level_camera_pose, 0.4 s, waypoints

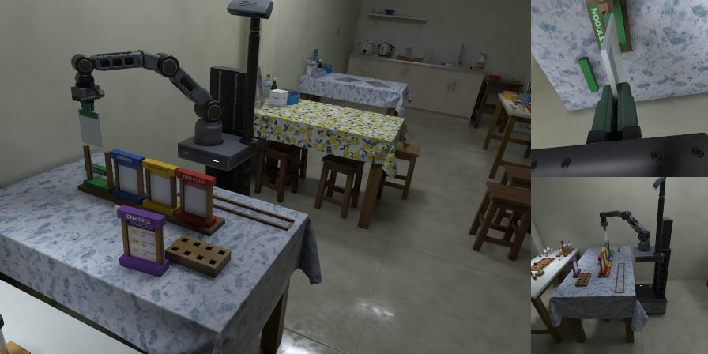R -687 465 1503, 0 100 0, -43 0 -90, 3. Base. Camera 839, 3 42 91, 100 -8 0
R328616626500600500457500410003 B500500500

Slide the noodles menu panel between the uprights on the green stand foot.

R334618626488599506457500410000
